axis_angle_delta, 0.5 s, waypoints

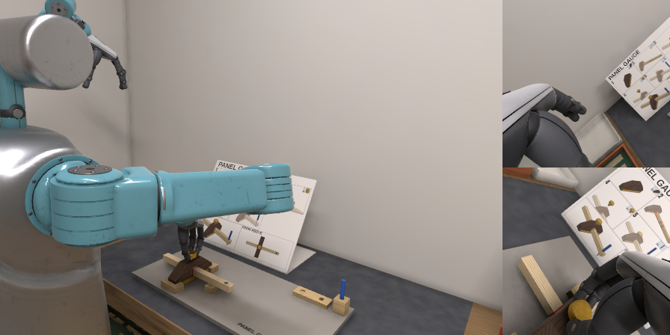R 448 -14 92, 0 0 -100, 95 32 0, 21, tips 14 27 124, 24 63 125, 6 64 125. L 407 303 534, 0 0 -100, -100 0 0, 96, tips 15 12 123, 21 -106 124, 4 -106 125. Base. Camera -184 -694 553, 77 59 -23, 61 -79 4

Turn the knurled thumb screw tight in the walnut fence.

right position: 0.1 0.0 0.0; rotation: 0.00 -0.01 -1.00 29.0; gripper: 0.5; thumb: 0.5 2.9 -1.0; index: -0.2 -1.5 -0.5; middle: -0.1 -1.7 -0.7
left position: 0.0 0.0 0.0
base: 0.0 0.0 0.0
